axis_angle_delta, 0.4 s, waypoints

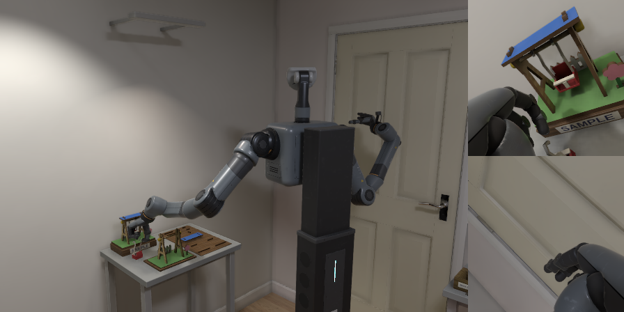R 243 -532 601, 94 35 3, 34 -92 20, 96, tips 17 -13 122, 29 106 123, 6 107 125, -18 107 121. L 479 582 75, 2 1 -100, -79 -61 -3, 14, tips 17 -25 108, 26 -68 109, 6 -44 75, -13 -40 67. Base. Camera -1169 1048 776, 85 -50 -18, -51 -86 0

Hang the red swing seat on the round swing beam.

right position: 0.0 0.0 0.0
left position: 0.0 0.0 0.0; gripper: 0.9; thumb: 0.0 -0.5 0.0; index: -0.1 0.4 0.1; middle: 0.0 0.0 0.0; ring: 0.0 0.0 -0.1
base: 0.0 0.0 0.0
